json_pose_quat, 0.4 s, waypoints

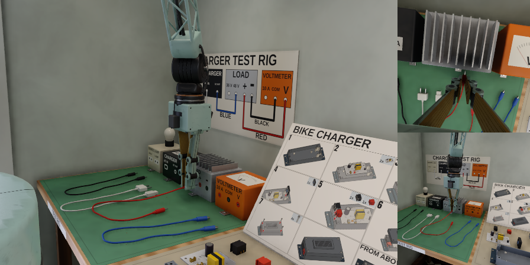R 526 -635 59, 0 0 -100, -100 0 0, 10. Camera -359 -100 398, 83 -53 -18, -54 -84 2
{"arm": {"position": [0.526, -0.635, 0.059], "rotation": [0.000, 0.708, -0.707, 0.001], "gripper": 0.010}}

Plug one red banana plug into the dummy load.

{"arm": {"position": [0.525, -0.645, 0.058], "gripper": 0.000}}
